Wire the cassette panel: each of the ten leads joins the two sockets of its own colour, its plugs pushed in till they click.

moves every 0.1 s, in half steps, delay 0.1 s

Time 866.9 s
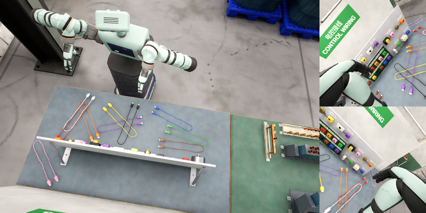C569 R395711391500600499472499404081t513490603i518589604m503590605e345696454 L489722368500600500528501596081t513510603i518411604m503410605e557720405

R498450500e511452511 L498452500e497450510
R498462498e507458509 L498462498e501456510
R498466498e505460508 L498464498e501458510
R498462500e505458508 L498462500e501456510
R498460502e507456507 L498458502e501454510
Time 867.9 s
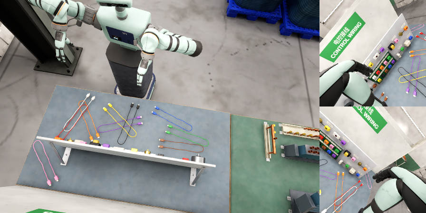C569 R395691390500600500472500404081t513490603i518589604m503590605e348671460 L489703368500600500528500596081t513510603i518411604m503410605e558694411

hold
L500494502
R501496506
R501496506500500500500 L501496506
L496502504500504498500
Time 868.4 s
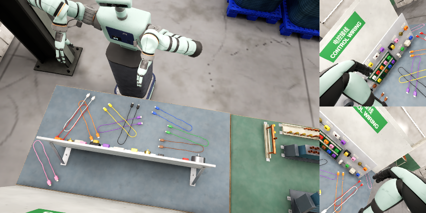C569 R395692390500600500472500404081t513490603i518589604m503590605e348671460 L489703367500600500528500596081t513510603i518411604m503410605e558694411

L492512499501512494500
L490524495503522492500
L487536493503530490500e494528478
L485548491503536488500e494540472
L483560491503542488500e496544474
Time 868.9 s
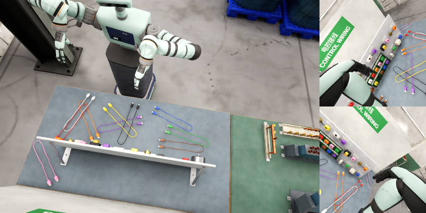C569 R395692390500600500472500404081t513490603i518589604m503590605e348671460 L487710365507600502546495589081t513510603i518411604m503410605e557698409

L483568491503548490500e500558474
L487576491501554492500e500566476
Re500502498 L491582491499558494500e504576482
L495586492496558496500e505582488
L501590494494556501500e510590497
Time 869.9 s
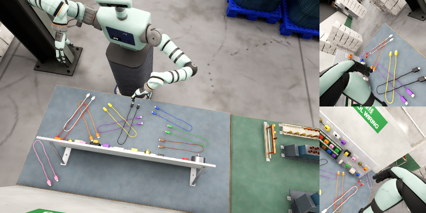C569 R395691390500600500472500404081t513490603i518589604m503590605e348671461 L488757359504598479599499513081t513510603i518411604m503410605e563739407

L546570502476524504500
L550562504476520502500e523554560
L550552504478514500500e523542560
L549542506480510498500e519532555
L543534506484508495500e514524545
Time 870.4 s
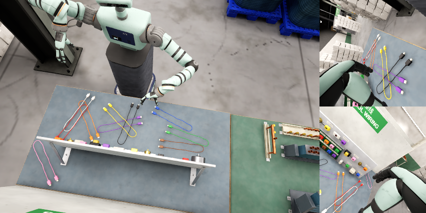C569 R395692390500600500472500404081t513490603i518589604m503590605e348671460 L501775359494591458600503493081t513510603i518411604m503410605e570757424

L535524507488506497500e511516537
L525516506490502497500e508508527
L512506505
L502500504
hold
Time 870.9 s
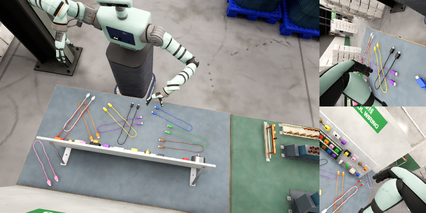C569 R395691390500600500472500404081t513490603i518589604m503590605e348671460 L508780360494587450599500490081t513510603i518411604m503410605e573761434

hold
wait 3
L498494504
L498492504
L498494504
hold
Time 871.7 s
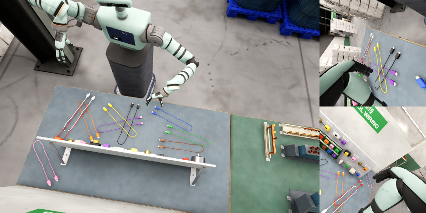C569 R395691390500600500472500404081t513490603i518589604m503590605e348671460 L508780360495587451599500490081t513510603i518411604m503410605e573760434

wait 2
Lm500503500
Li498500500m500520498
Li496500500m500543484
Li496500500m501547463
Li497500500m502530463
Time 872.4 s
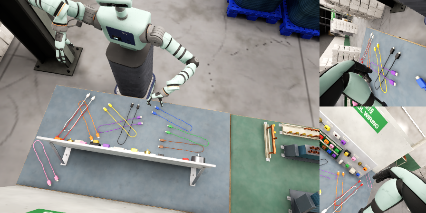C569 R395691390500600500472500404081t513490603i518589604m503590605e348671460 L508780360495587451599500490071t513510603i515411604m503443597e573760434

Lm501511476
hold
Lm500501495
hold
R500498502500500498500
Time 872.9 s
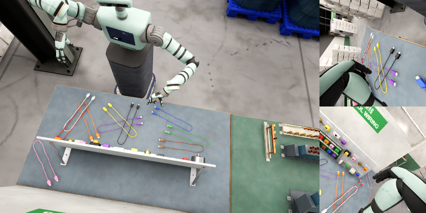C569 R395691390500600500472500404081t513490603i518589604m503590605e348671460 L508780360495587451599500490061t513511603i513411604m505463563e573760434

R506504503501498494500
R518512504505494488500
R530516503506490479500
R541522505510488471500e493518485
R553526510513486463500e490522483
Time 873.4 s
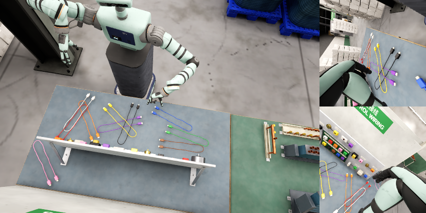C569 R401695390512599505478507403081t513490603i518589604m503590605e347673458 L508780360495587451599500490061t513511603i513411604m505463562e573760434

R563524515516486454500e486530477
R572518520519486444500e482538475
R579508527524488434500e480546474
R579492533532490425500e478554474
R573474536537494417500e476560474
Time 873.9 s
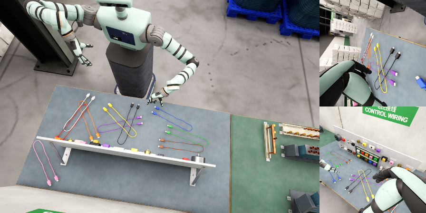C569 R422699396556578527500532405081t513490603i518589604m503590605e344682453 L508780360495587451599500490061t513511603i513411604m505463562e573760434

R563452535544498410500e472570476
R545428528554502403500e474570480
R517410517566506398500e473578484
R484398499575510395500e471586488
R448398478583512395500e470592499
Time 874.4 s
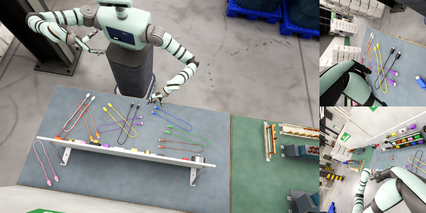C569 R435679403590488542541559430081t513490603i518589604m503590605e337699447 L508780360495587451599500490061t513511603i513411604m505463562e573760434

R412408455591512394500e472594504
R382432436599512395500e475594512
R359468420606508397500e476594520
R344506413608506398500
R340550415610502402500
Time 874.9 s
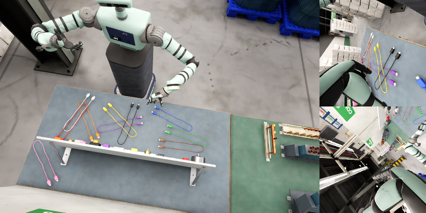C569 R404660384533409476588539474081t513490603i518589604m503590605e329723450 L508780360495587451599500490061t513511603i513411604m505463562e573760434

R347590427608498406500
R365622445607494409500e490582549
R387640470603492413500e494578551
R413652495597488419500e497572554
R435656518594486426500e497564558
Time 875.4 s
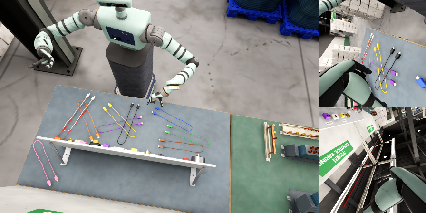C569 R366692366480474406595473487081t513490603i518589604m503590605e325744463 L508780360495587451599500490061t513511603i513411604m505463562e573760434

R453654540591488434500e499556564
R459662560586492450500e500548572
R458670572578498477500e501538580
R454668578570500502500e501524578
R453656582562498519500e502514572
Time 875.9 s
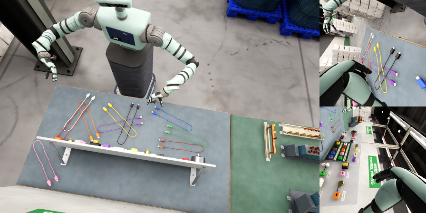C569 R353740379490556418580456460081t513490603i518589604m503590605e324759483 L508780360495587451599500490061t513511603i513411604m505463562e573761434

R455638584552494524500e502506566
R463614581546492522500e501498558
R470592577540492519500e502494548
R478570566531492515500e501494538
R484548554525494512500e500494526
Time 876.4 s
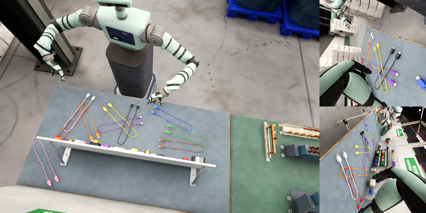C569 R343774402480582447588491454081t513490603i518589604m503590605e325762501 L508780360495587451599500490061t513511603i513411604m505463562e573760434

R491530537517496507500
R496514518508496503500
R499504508504498502500
hold
hold
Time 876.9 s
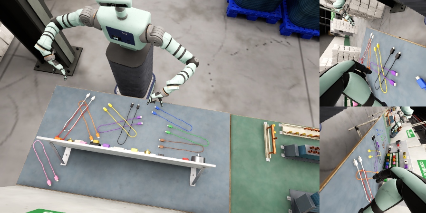C569 R340780408478587455590500456081t513490603i518589604m503590605e325761506 L508780360495587451599500490061t513511603i513411604m505463562e573760434

hold
hold
R500496502
R500494504
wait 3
Rm500498500
Ri498500500m500483498
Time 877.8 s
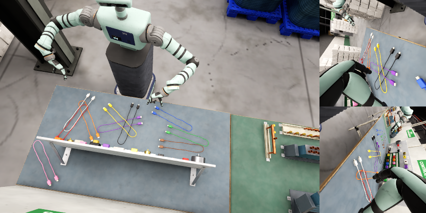C569 R341780409478587455590500456081t513490603i518589604m503590605e325760506 L508780360495587451599500490061t513511603i513411604m505463562e573760434

Ri496500500m500460486
Ri496500500m501453466
Ri497500500m502466461
hold
Rm501497488
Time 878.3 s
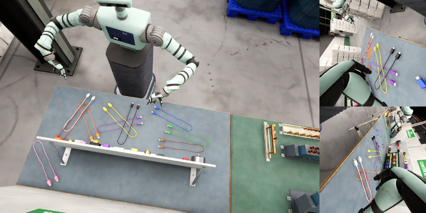C569 R341780409478587455590500456061t513490603i513589604m505538570e325760506 L508780360495587451599500490061t513511603i513411604m505463562e573760434

Rm500500496
Rm500500498
B501503501
B503510502
B506519504
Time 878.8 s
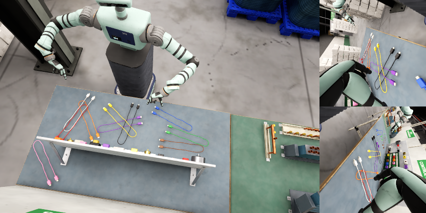C569 R341780408478587455590500456061t513489603i513589604m505537562e325760505 L509780360495587450599500490061t513511603i513411604m505463562e573760434

B509527505
B512536507
B515543509
B517549510
B518555511
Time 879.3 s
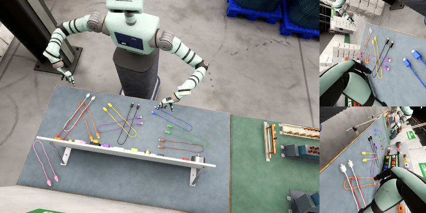C569 R360780394479587455591500459061t513489603i513589604m505537562e340760492 L529780350496587450600500493061t513511603i513411604m505463562e589761427

B519559512
B520562513
B521564513
B521564513
B520563513
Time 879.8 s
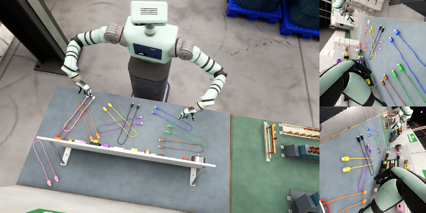C569 R395780370482587454593500463061t513489603i513589604m505537562e369760468 L565780334499587450600500497061t513511603i513411604m505463562e621760414

B520561513
B519558512
B517554511
B516548510
B514541508
